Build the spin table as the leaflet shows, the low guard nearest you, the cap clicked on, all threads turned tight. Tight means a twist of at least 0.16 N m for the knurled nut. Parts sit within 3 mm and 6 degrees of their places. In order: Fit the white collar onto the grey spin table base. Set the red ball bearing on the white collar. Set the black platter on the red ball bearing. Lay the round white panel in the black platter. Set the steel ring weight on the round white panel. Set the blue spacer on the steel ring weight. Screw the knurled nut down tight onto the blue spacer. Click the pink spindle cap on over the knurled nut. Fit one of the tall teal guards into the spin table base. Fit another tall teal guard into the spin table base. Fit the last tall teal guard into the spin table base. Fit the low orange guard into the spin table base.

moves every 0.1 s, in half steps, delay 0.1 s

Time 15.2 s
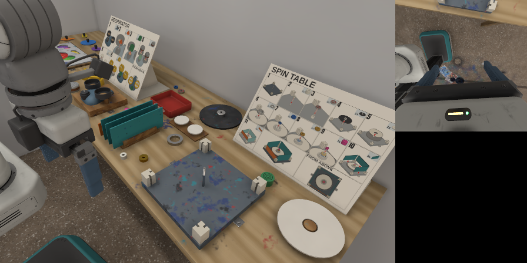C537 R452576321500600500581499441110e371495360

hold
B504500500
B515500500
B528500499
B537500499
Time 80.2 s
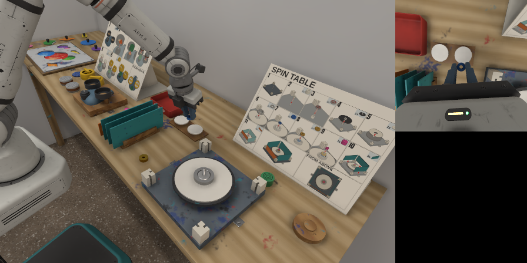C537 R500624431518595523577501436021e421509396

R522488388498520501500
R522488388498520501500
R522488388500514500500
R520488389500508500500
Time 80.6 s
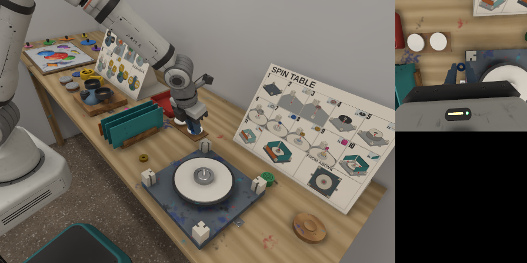C537 R504622411521596520569500427021e421508389

R522488388
R521488391498502501500
R520490398
R517492412
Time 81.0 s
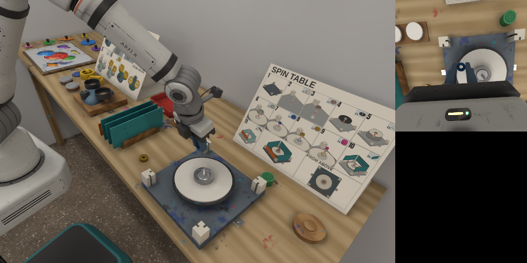C537 R509619385522596520566501425021e422508377

R512498436
R508502457
R505504481
R501502493
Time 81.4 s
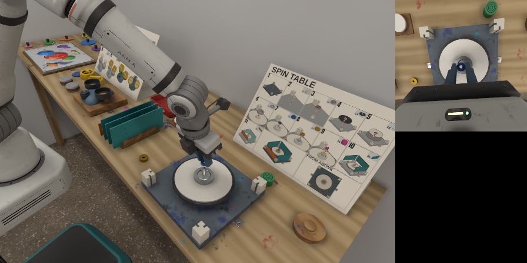C537 R511619374522596519566500425021e423509374

hold
hold
hold
hold
hold
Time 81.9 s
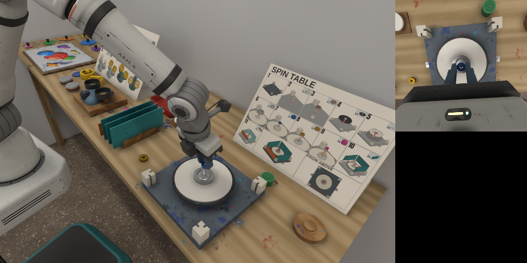C537 R511619373522596519566500425021e424510373

R500508500
R498518501
R498530501
R500536500
R502534499
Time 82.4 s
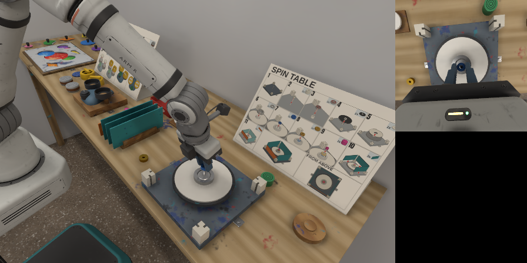C537 R511623373522596519566500425021e426511373

R500526500
R500514500
hold
hold
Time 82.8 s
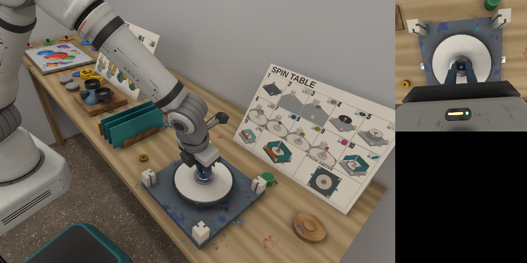C537 R511628373522596519566500425021e428512373

R500502500500500500514
hold
hold
hold
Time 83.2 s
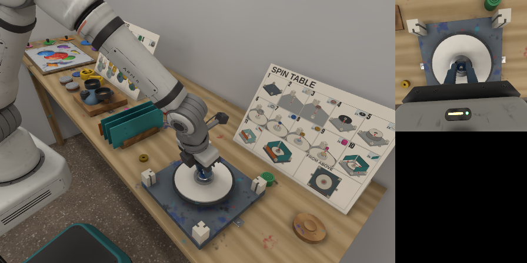C537 R511628372522596519566500425031e428513372

R500498500
hold
hold
hold
R500474500
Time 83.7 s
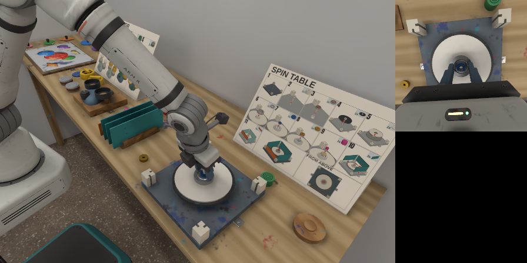C537 R511628373522596519566500425035e428512373

R499446503500500500516
R489420509498492501500
R476412519495484504500
R455426532494476507500
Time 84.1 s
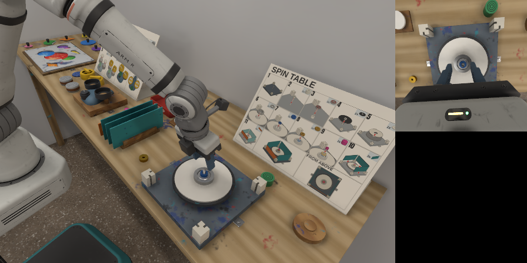C537 R508614374520596519570500428051e420507375

R437452542491470508500
R426490546491466508500
R422520546489464509500
R424542541489464509500
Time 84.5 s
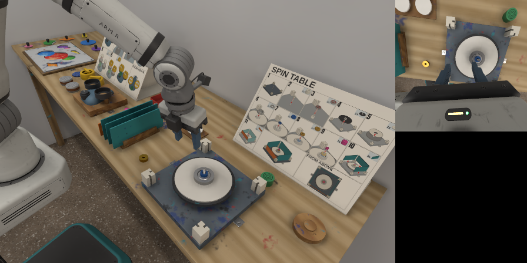C537 R494610384511598515584499446051e410502379

R428550539488464507500
R431556538490464507500
R431556538489464505500
R432554540487466505500
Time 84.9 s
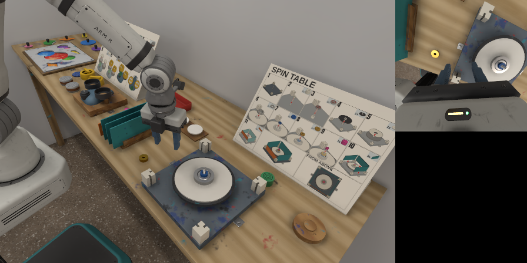C537 R480621392503600509595500469051e409502383

R431548542486466504500
R430546545488468503500
R434542543492474501500
R451536534496486502500
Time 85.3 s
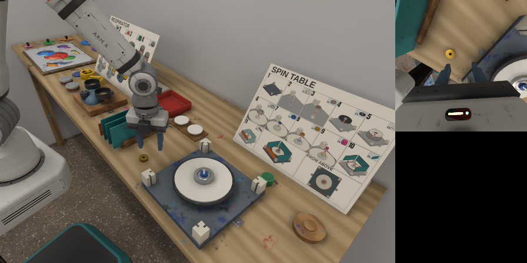C537 R466631401500600501600500491051e408501389

R471528523498494501500
R488516512
hold
hold
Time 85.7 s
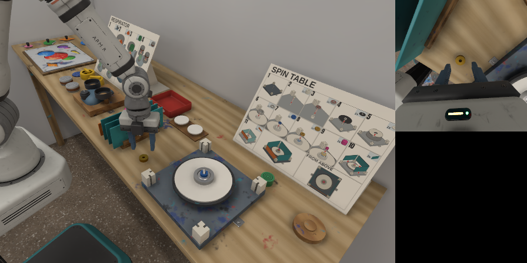C537 R462635404500600499600500494051e408502391

hold
hold
R497524499500500500491
R494546496
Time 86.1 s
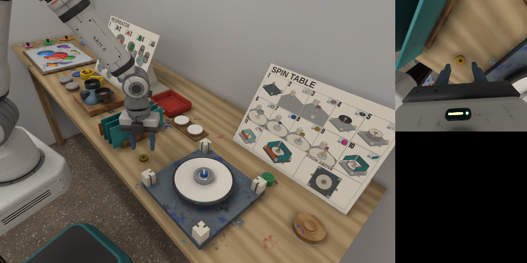C537 R462635404500600500600500494051e409502391

R497554497
R499542498
R497524499
hold
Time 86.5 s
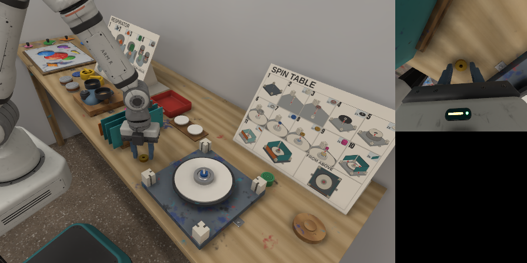C537 R461645403500600500600500494042e417506393

hold
R500500500500500500460
R500500500500500500460
R500500500500500500460
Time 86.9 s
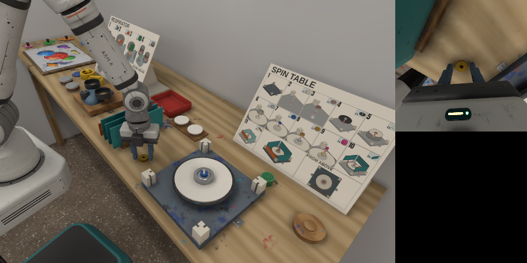C537 R461646403500600500600500494036e417506393

R500500500500500500464
hold
hold
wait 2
R502474499500498500500
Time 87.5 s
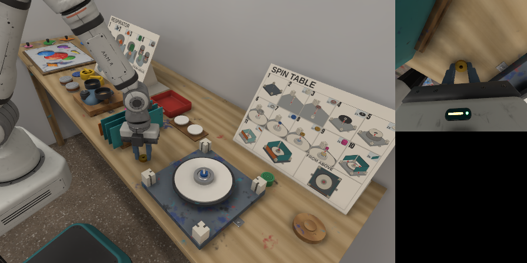C537 R461645403500600500600500494028e417506393

R504448498500494500500
R512432493500482500500
R523436488500470500500
R536450483500464500500
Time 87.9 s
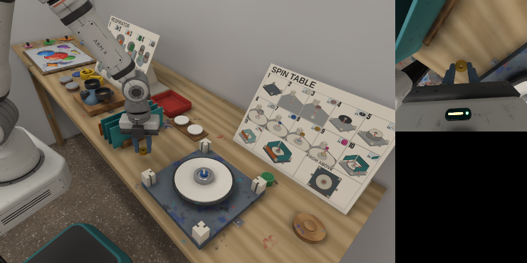C537 R463635402500600500600500502028e410503391

R541466478500462500500
R546482474500462500500
R550490474500462500500
R550494474500462500500
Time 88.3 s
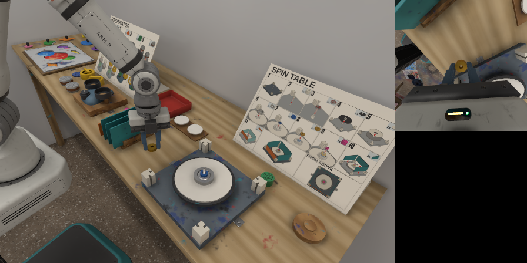C537 R473629397500600500595500532028e410503388

R549494473500462500500
R549494473500462500500
R549494473500462500500
R549492473500462500500
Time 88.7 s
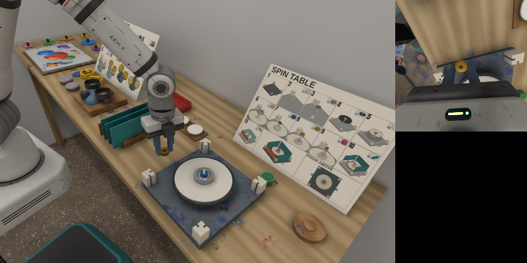C537 R483628391499600500582501557028e416505386

R548490471500462500500
R548488471500464500500
R547488472500464500500
R547486472501462497500
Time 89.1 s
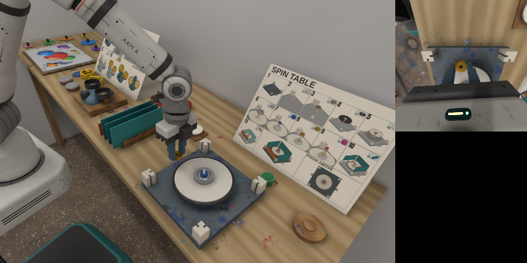C537 R493625385499600500565501576028e422508383

R544484471501462497500
R543480469500462500500
R545480468500462500500
R549480466500466500500
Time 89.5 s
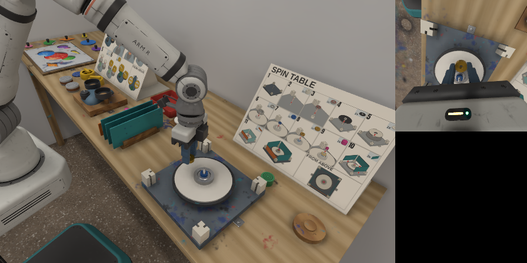C537 R501622380499600500544500590028e425510381

R548482464500474500500
R540490470500484500500
R527498478
R512502488
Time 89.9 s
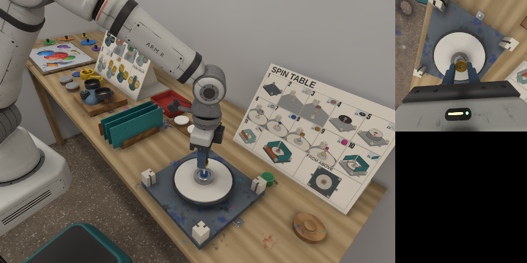C537 R510619373499600500529500596028e431514378

hold
R500500500
hold
R500498500500498500500
hold
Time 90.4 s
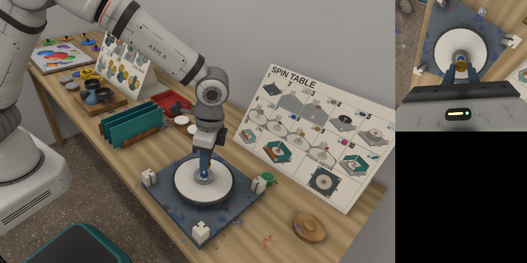C537 R510620372500600500529500596028e431514378

hold
R500500500
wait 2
R498508501
R496514500
R496520500
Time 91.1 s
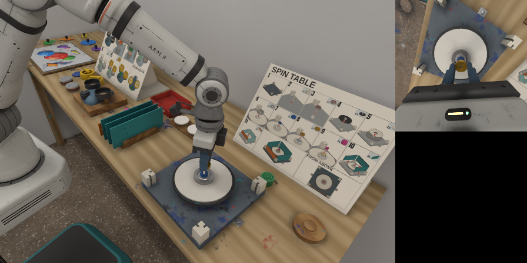C537 R510621372500600500528500596028e431515378

R497520499
R498524501
R498520501
hold
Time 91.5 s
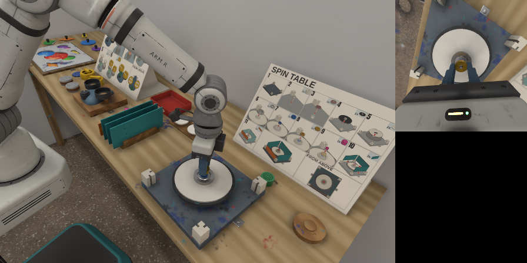C537 R510625372500600500528500596028e433515377

hold
R496506502500550500500
R498506501500600500500
R498506501500626500500
